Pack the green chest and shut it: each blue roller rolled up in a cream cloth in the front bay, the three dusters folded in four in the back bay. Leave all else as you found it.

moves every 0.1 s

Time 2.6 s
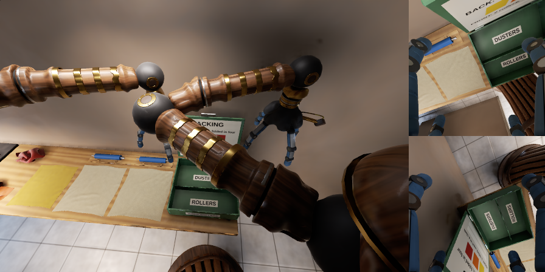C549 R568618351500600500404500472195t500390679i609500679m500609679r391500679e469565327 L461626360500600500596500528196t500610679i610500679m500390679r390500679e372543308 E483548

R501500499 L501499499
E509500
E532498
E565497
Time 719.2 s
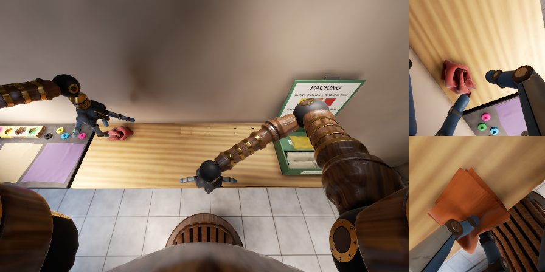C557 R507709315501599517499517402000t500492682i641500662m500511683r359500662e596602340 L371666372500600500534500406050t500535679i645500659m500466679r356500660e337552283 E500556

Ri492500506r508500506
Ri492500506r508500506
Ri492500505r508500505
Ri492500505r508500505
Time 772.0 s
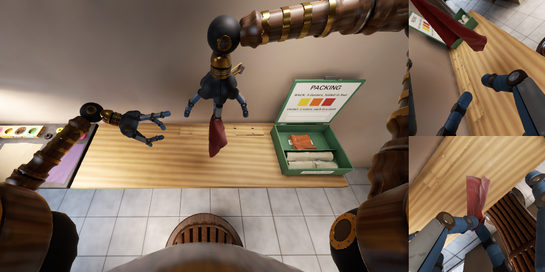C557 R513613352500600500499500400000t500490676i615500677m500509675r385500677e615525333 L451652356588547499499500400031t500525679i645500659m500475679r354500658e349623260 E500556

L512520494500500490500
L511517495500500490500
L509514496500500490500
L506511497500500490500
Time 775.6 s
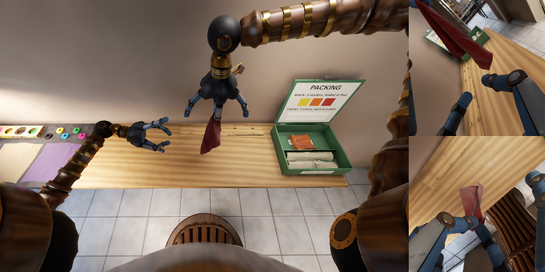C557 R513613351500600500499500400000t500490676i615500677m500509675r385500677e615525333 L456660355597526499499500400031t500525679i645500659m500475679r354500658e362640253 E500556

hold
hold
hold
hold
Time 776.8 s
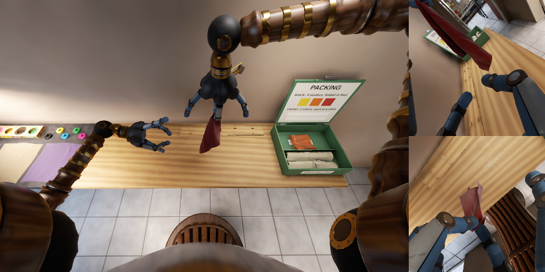C557 R513613351500600500499500400000t500490676i615500677m500509675r385500677e615525333 L456660355597526499499500400031t500525679i645500659m500475679r354500658e362640253 E500556

hold
hold
hold
hold
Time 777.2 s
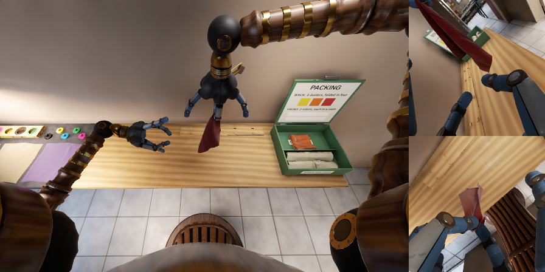C557 R513613351500600500499500400000t500490676i615500677m500509675r385500677e615525333 L456660355597526499499500400031t500525679i645500659m500475679r354500658e362640253 E500556

hold
hold
hold
hold
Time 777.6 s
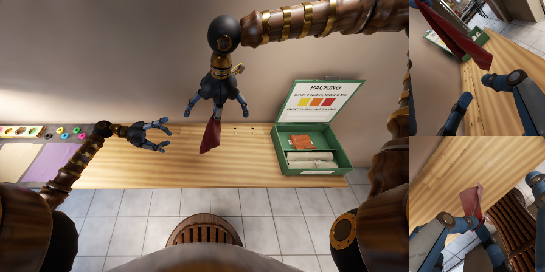C557 R513613351500600500499500400000t500490676i615500677m500509675r385500677e615525333 L456660355597526499499500400031t500525679i645500659m500475679r354500658e362640253 E500556

hold
hold
hold
hold
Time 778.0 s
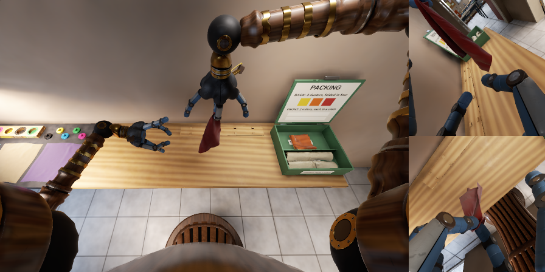C557 R513613351500600500499500400000t500490676i615500677m500509675r385500677e615525333 L456660355597526499499500400031t500525679i645500659m500475679r354500658e362640253 E500556

hold
hold
hold
hold
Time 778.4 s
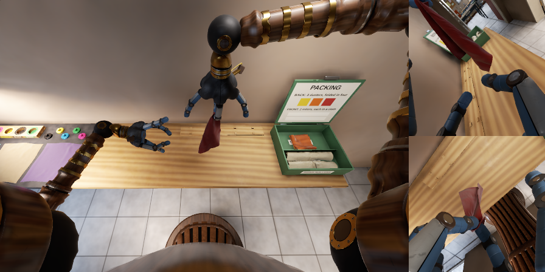C557 R513613351500600500499500400000t500490676i615500677m500509675r385500677e615525333 L456660355597526499499500400031t500525679i645500659m500475679r354500658e362640253 E500556

hold
hold
hold
hold
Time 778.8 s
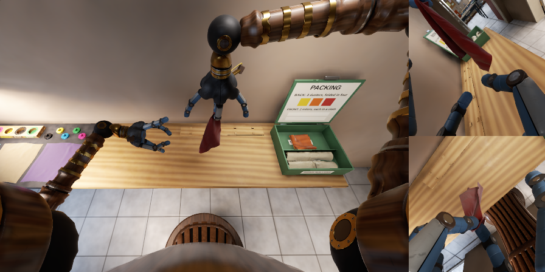C557 R513613351500600500499500400000t500490676i615500677m500509675r385500677e615525333 L456660355597526499499500400031t500525679i645500659m500475679r354500658e362640253 E500556

hold
hold
L502499499
L508499501500502498500e509507510
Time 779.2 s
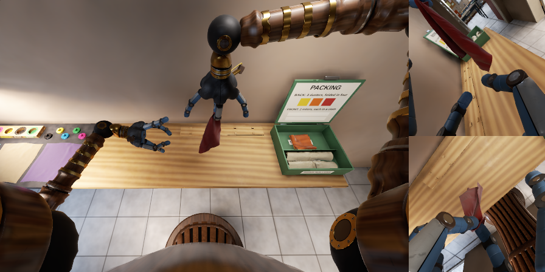C557 R513613351500600500499500400000t500490676i615500677m500509675r385500677e615525333 L456660355597525499499500400031t500525679i645500659m500475679r354500658e362640254 E500556

L514499504499505497500e518514518
L520498506499506497500e521515524
L524498508500506497500e520512525
L527498509500506497500e521511527
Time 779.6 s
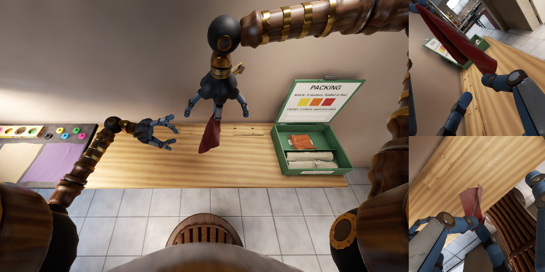C557 R513613351500600500499500400000t500490676i615500677m500509675r385500677e614525333 L465660358597520490490500401031t500525679i645500659m500475679r354500658e370646262 E500556

L529497509500506496500e523511528
L530497509499505496500e525511527
L531498510499505497500e528511527
L530498510500505497500e530511527
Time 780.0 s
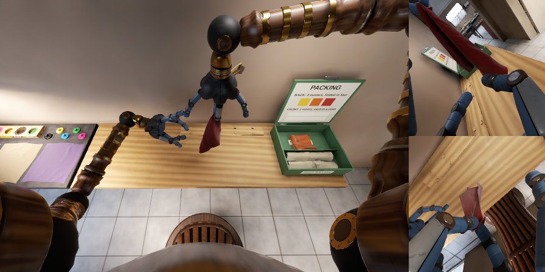C557 R513613351500600500499500400000t500490676i615500677m500509675r385500677e614524333 L478659362597515481481499402031t500525679i645500659m500475679r354500658e381650273 E500556

L529497509500505496500m500501500e532510525
L527497509500505496500e535511523
L524497508500505497500e538511522
L519497507500505497500e540511519
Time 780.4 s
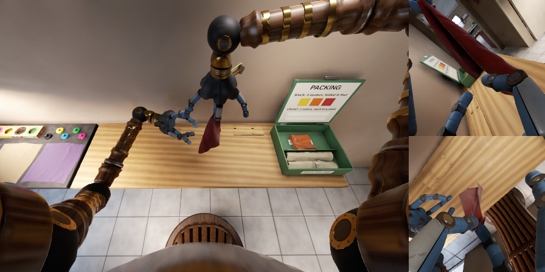C557 R513613351500600500499500400000t500490676i615500677m500509675r385500677e614524333 L488658366596510472472500404030t500525679i645500659m500475679r354500658e395655282 E500556

L514499504500505496500e538509515
L508500500e523505509
Le507501504
L500499499500500500500
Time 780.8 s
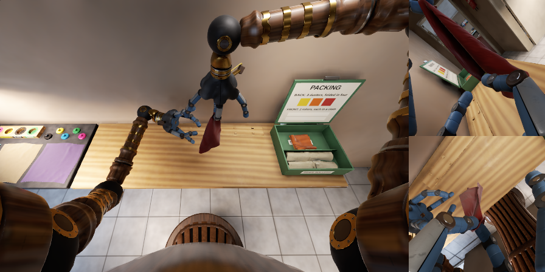C557 R513613351500600500499500400000t500490676i615500677m500509675r385500677e614524333 L491658367595507469468501405030t500525679i645500659m500475679r354500658e406658285 E500556

hold
hold
hold
hold
hold
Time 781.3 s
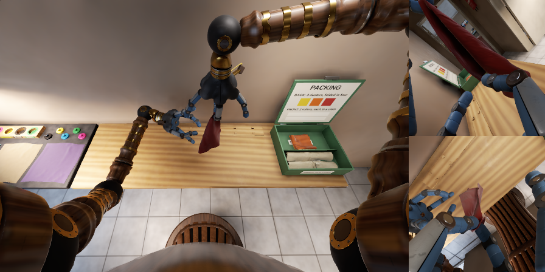C557 R513613351500600500499500400000t500490676i615500677m500509675r385500677e614525333 L491658367595506468468501405030t500525679i645500659m500475679r354500658e406658286 E500556

hold
hold
hold
hold
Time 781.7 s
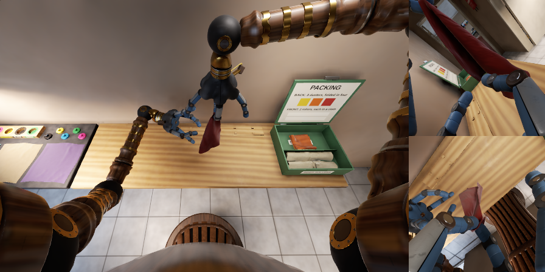C557 R513613351500600500499500400000t500490676i615500677m500509675r385500677e614525333 L491658367595506468468501405030t500525679i645500659m500475679r354500658e406658286 E500556

hold
hold
hold
hold
hold
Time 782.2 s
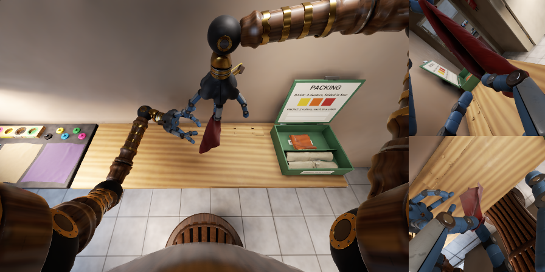C557 R513613351500600500499500400000t500490676i615500677m500509675r385500677e614525333 L491658367595506468468501405030t500525679i645500659m500475679r354500658e406658286 E500556

hold
hold
hold
hold
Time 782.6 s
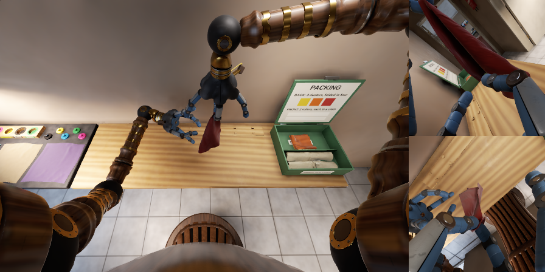C557 R513613351500600500499500400000t500490676i615500677m500509675r385500677e614525333 L491658367595506468468501405030t500525679i645500659m500475679r354500658e406658286 E500556

hold
hold
L505500496
L510500493
L513500492
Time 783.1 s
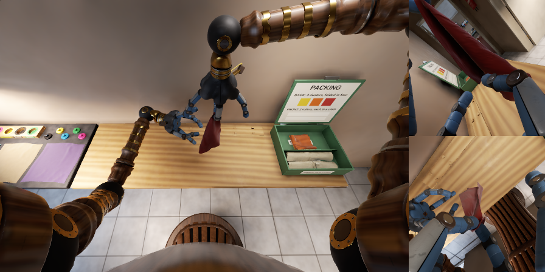C557 R513613351500600500499500400000t500490676i615500677m500509675r385500677e614524333 L494658365595506468468501405030t500525679i645500659m500475679r354500658e407659285 E500556

L513500493
L512500495
L511500497
L511499498
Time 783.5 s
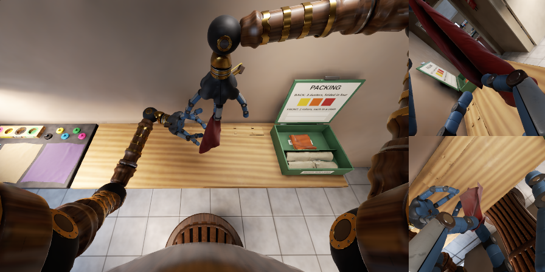C557 R513613351500600500499500400000t500490676i615500677m500509675r385500677e614525333 L499658364595507468468501405030t500525679i645500659m500475679r354500658e409660284 E500556

L511499499
L509499499
L508499499
L507499499
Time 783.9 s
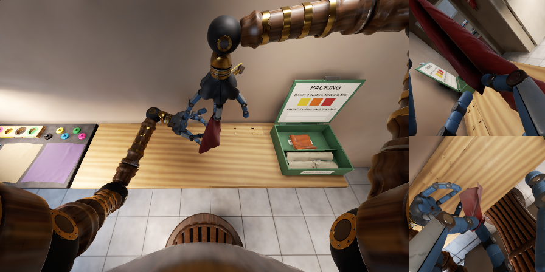C557 R513613351500600500499500400000t500490676i615500677m500509675r385500677e614525333 L503658364595507468468501405030t500525679i645500659m500475679r354500658e410660285 E500556

L505499499
hold
L501499499
hold
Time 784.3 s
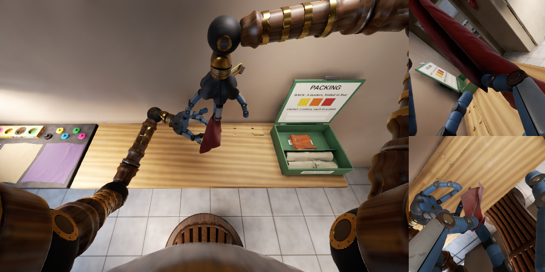C557 R513613351500600500499500400000t500490676i615500677m500509675r385500677e614525333 L504658364595507468468501405030t500525679i645500659m500475679r354500658e410660285 E500556

hold
hold
hold
L499500499
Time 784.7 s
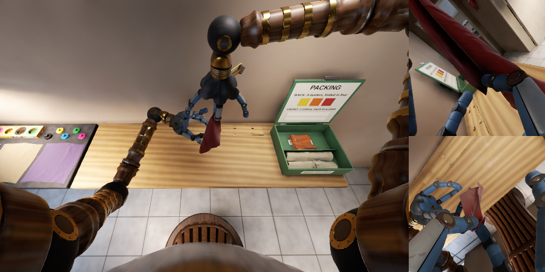C557 R513613351500600500499500400000t500490676i615500677m500509675r385500677e614525333 L504658364595506468468501405030t500525679i645500659m500475679r354500658e410660285 E500556

hold
L499499499
hold
hold
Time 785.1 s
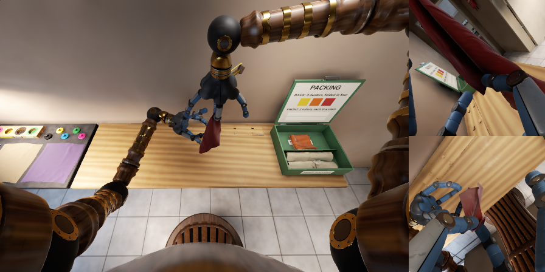C557 R513613351500600500499500400000t500490676i615500677m500509675r385500677e614525333 L504658364595506468468501405030t500525679i645500659m500475679r354500658e410660285 E500556

hold
hold
L501500498t500499500m500503499
Lt500494498i499500500m500509496r503500502
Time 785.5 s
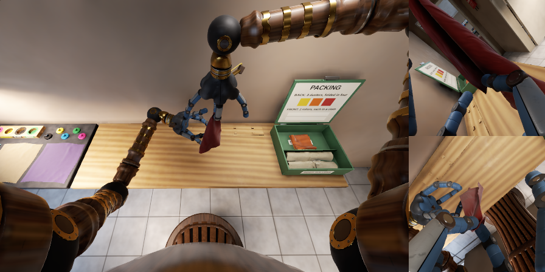C557 R513613351500600500499500400000t500490676i615500677m500509675r385500677e614525333 L504658364595506468468501405028t500524679i645500659m500477679r354500658e410660285 E500556

L502500499t500495500i501500499m500504500r500500499
Lt500496498i501500499m500506497r501500501
L502499499t500501501i504500496m500498502r497500498
Lt500499500m500501500r499500499
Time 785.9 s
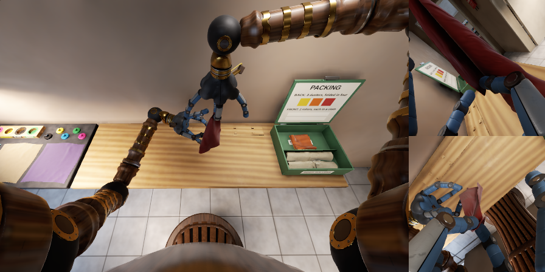C557 R513613351500600500499500400000t500490676i615500677m500509675r385500677e614525333 L505658364595506468468501405020t500520678i642500661m500481678r354500658e411660285 E500556

Lt500493497i501500499m500510495r504500503
L500500499t500499501i504500496m500500501r500500499
Lt500499500m500502500r499500499
Lt500494497i502500498m500509495r503500503
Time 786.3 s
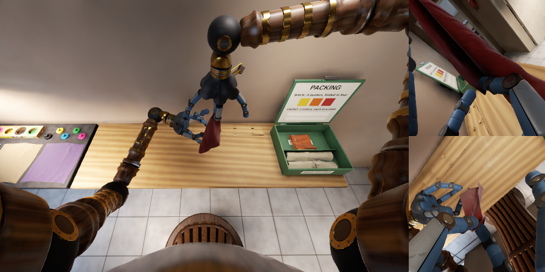C557 R513613351500600500499500400000t500490676i615500677m500509675r385500677e614525333 L505659364595506468468501405014t500517678i641500662m500484677r355500658e411660285 E500556

Lt500499500i505500495m500499500r499500499
Lt500495498i502500498m500506497r504500504
Lt500504503i506500494m500493505r497500498
Lt500501501i506500495m500498502
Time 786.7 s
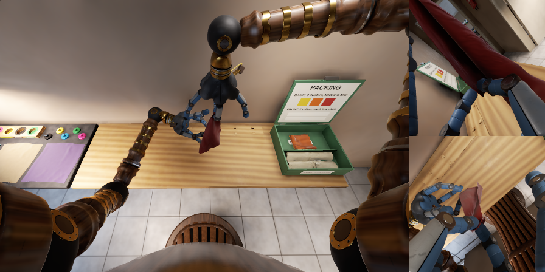C557 R513613351500600500499500400000t500490676i615500677m500509675r385500677e614525333 L505659364595506468468501405008t500515677i640500663m500487676r356500659e411660285 E500556

Lt500494497i503500497m500508496r503500502
Lt500501501i506500495m500499501r499500499
Lt500495498i501500499m500508496r502500502
Lt500504503i503500497m500494504r497500497
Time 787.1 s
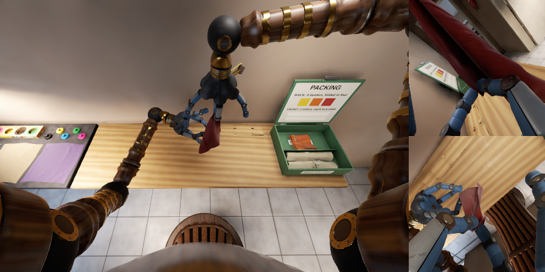C557 R513613351500600500499500400000t500490676i615500677m500509675r385500677e614525333 L505659364595506468468501405002t500512676i644500659m500491675r356500659e411660285 E500556

Lt500498499i499500500m500502499r501500500
Lt500502502i502500498m500495504r498500498
Lt500498499i501500500m500502499r497500497
Lt500492496i496500503m500512493r498500498
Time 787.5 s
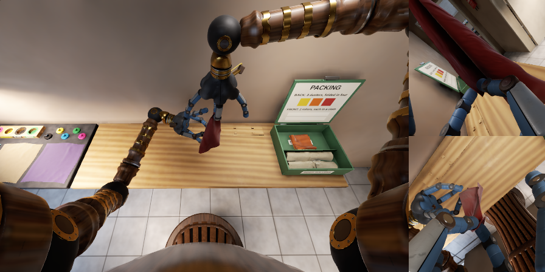C557 R513613351500600500499500400000t500490676i615500677m500509675r385500677e614525333 L505659364595506468468501405004t500512677i646500657m500489677r359500662e411660285 E500556

Lt500501500i499500500m500499500r496500496
Lt500496498i499500501m500507496r497500497
Lt500489493i499500500m500517489r500500499
Lt500484490i496500503m500522484r504500503
